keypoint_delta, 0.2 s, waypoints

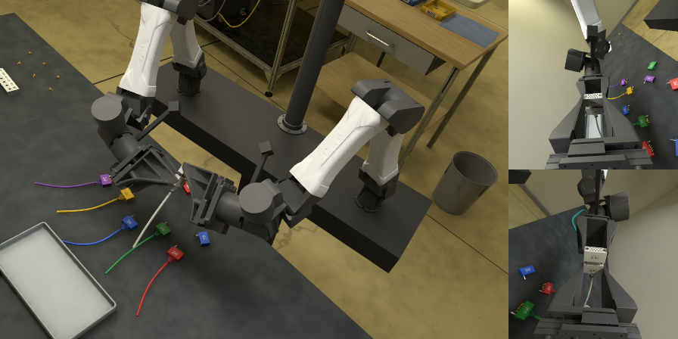R -25 662 605, 66 16 -74, -41 -75 -52, 31. L 0 639 618, -87 17 46, 42 74 52, 31. Camera 1659, 14 70 70, 98 -19 0

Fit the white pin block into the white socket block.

R500499501499496497503503503 L500500500498496498501503503
